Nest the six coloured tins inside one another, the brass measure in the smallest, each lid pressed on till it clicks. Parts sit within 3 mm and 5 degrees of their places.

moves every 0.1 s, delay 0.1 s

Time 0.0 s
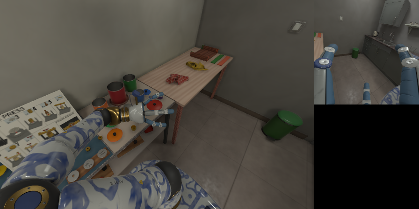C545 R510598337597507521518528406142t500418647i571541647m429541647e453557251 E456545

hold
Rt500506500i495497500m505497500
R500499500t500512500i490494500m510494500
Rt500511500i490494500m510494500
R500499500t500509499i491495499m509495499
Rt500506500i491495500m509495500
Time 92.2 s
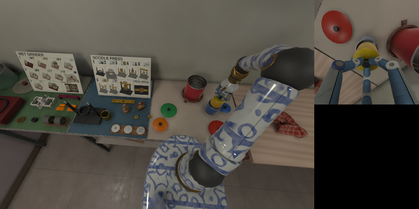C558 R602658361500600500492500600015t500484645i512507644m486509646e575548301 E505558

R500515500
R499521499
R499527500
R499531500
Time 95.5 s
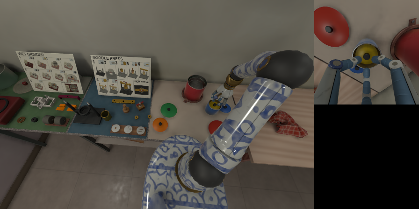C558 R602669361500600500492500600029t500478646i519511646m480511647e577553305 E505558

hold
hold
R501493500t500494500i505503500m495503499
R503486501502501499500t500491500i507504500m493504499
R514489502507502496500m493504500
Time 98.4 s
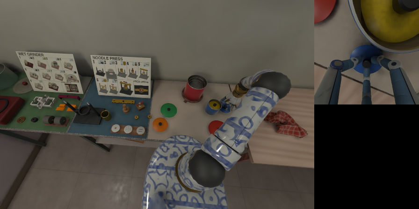C558 R628693365500600500508500600024t500479647i518511647m484510647e594578314 E505558

Rt500506500i496498500m501499500
Rt500503500i499500500m500500499
Rt500509495i487493493m514492492
Rt500516490i478487485m525486484
Rt500518490i476486484m526485483
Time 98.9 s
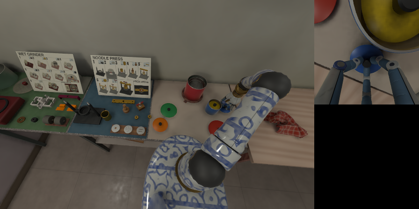C558 R628693365500600500508500600018t500483647i515509647m486509647e594577314 E505558

Ri477487485m524486484
hold
hold
R500493500
R500484500
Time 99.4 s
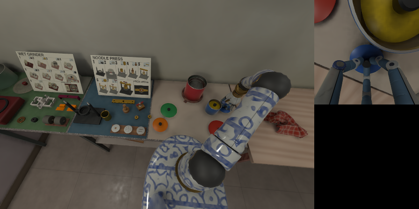C558 R628693365500600500508500600016t500484646i514508646m487508646e594578314 E505558

R499472500
R497461500t500518490i476487484m525485483
R493455499502500498500t500521488i473485481m527484480
R489455498505500496500t500523486i470484478m530482477
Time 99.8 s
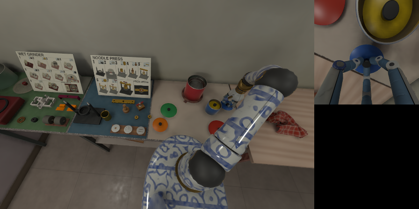C558 R628684365500600500508500600016t500484646i514508646m487508646e591570311 E505558

R482462497509501494500t500524485i469483476m531482475
R477470497510501493500
R472481497504501498500
R469491498496501504500
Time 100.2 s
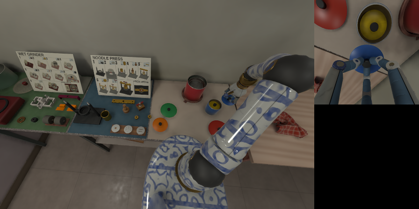C558 R621665364510599513508487599015t500484646i514508646m487508646e581553303 E505558

R473500500491500507500
R479506500490500507500
R487511500493500505500
R494512500
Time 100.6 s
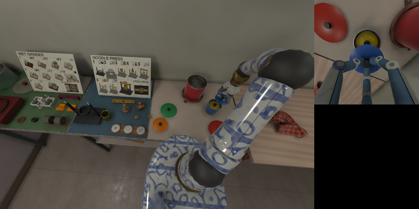C558 R609664364502600503509497600015t500484645i514508646m487508646e577552305 E505558

R497508499499500501500
hold
hold
hold
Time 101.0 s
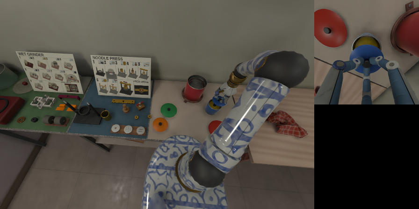C558 R607668363500600500509500600015t500485645i514508646m487508646e578554307 E505558

hold
R497501498
R493503496
R491505496
R492506496
R494506497
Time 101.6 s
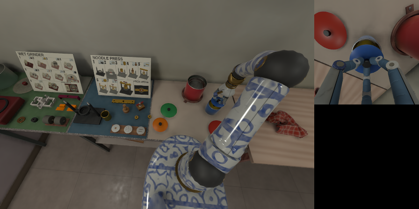C558 R604669362500600500509500600015t500485645i514508646m487508646e577554307 E505558

R496507498
R497509498
R499510499
R500510500
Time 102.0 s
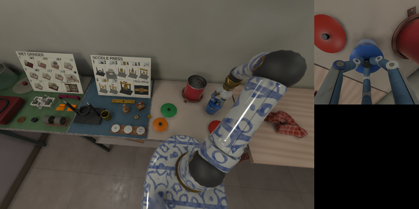C558 R602672361500600500509500600015t500485645i514508646m487508646e577554308 E505558

R500510501
R500513500
R500515500
R500515500
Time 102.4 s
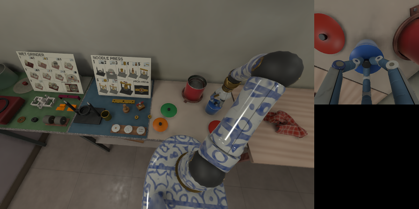C558 R602675362500600501509499600015t500484645i514507645m488507645e578556310 E505558

hold
Ri470484478
hold
R500514500
R500508500
R500502500
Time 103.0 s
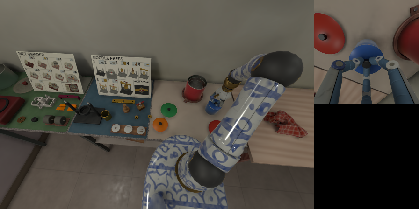C558 R602675362500600501509499600015t500484645i514507645m488507645e578556310 E505558

R500497500
R500494500
R500493500
hold
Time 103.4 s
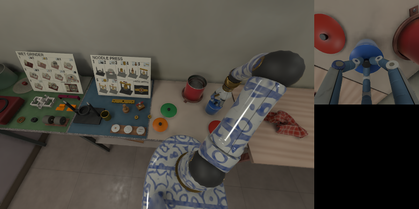C558 R602674361500600500509500600015t500484645i514507645m487507646e577555308 E505558

hold
hold
R500497500
R500493500
R499486500
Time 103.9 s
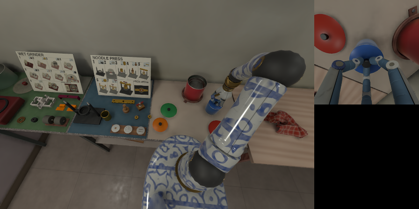C558 R602673361500600500509500600015t500484645i514507645m487507646e577555308 E505558

R499475501
R499463502
R498455504
R495451506
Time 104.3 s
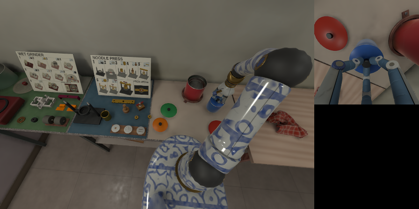C558 R602663362500600500509500600015t500484645i514507645m487507646e574550304 E505558

R493450511
R490452516500501500500
R486457522e494497501
R482463528
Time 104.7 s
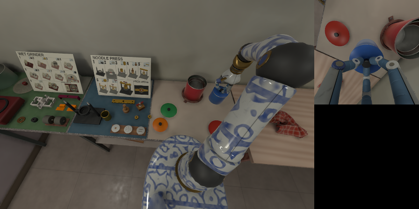C558 R599642366500600500510500600015t500484645i514507645m487507646e568545300 E505558

R480473534500501500500
R476482539500502500500
R474490541
R475495541500501500500
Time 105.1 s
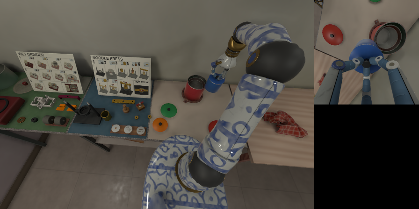C558 R590630381500600500512500599015t500484645i514508645m487507646e566548306 E505558

R478500537
R481504530501501500500
R488507518
R495507508
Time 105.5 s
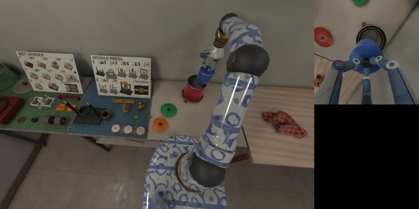C558 R580630398500600499513501599015t500484645i514508645m487507646e563559319 E505558

R499503502
hold
hold
hold
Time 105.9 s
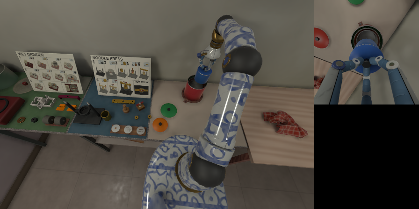C558 R579633400500600500514500599015t500484645i514508645m487507646e563561321 E505558

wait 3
Ri470483477m532482474
hold
hold
R496499498
R492500496
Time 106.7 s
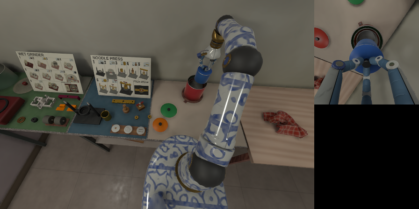C558 R578633400500600500514500599015t500484645i514507645m487507646e563561321 E505558

R490500496
R491501496
R493502497
R495502498
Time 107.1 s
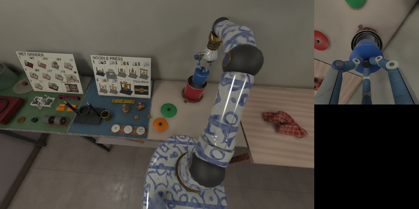C558 R575635398500600500513500599015t500484645i514507645m487507646e561558319 E505558

R497505499
R499510499
R500518499
R500526499
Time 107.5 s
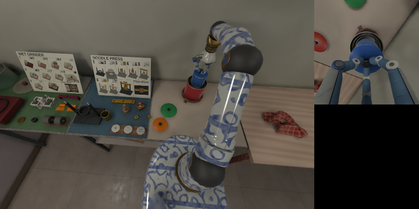C558 R573639398500600500513500599015t500484645i514507645m487507646e561558320 E505558

R500534500
R500540499
R499541499
R499539499
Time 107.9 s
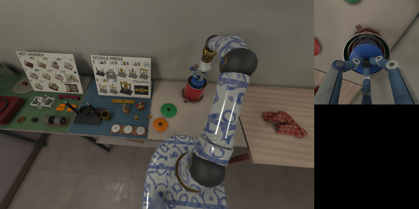C558 R573656398500600500513500599015t500484645i514507645m487507646e562563323 E505558

R500532499
R501524499
R500514499
R500506499
